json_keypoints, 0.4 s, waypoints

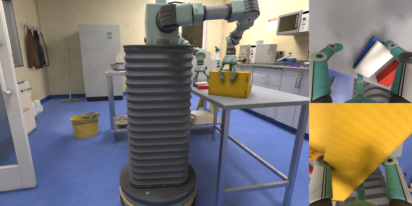R 457 -5 919, -5 -4 -100, -64 -77 7, 46, tips 0 -36 147, 23 16 147, -23 16 147. L 413 435 836, 0 0 -100, 91 -42 0, 115, tips 0 72 146, 49 -28 147, -58 -35 146. Base. Camera -108 -1169 1071, 7 97 -25, 100 -8 -1
{"right": {"points": [463.3, 0.0, 1038.9, 477.8, 19.9, 917.0, 436.1, -30.6, 921.5], "thumb": [0.0, -36.4, 146.7], "index": [23.2, 15.6, 147.1], "middle": [-23.4, 15.7, 146.7]}, "left": {"points": [413.2, 434.3, 955.6, 474.5, 406.7, 835.5, 351.9, 462.9, 835.8], "thumb": [0.0, 71.9, 146.3], "index": [48.9, -28.3, 147.4], "middle": [-58.3, -34.7, 146.3]}, "base": [0.0, 0.0, 0.000]}

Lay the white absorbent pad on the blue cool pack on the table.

{"right": {"points": [463.3, 0.0, 1038.3, 476.9, 18.8, 916.5, 437.1, -29.3, 920.7], "thumb": [0.0, -34.9, 146.7], "index": [21.9, 12.8, 146.1], "middle": [-23.2, 13.3, 146.3]}, "left": {"points": [413.6, 434.4, 954.1, 475.4, 406.6, 834.0, 351.7, 463.2, 834.2], "thumb": [0.0, 73.0, 146.3], "index": [49.2, -28.5, 147.4], "middle": [-59.5, -35.9, 146.3]}}
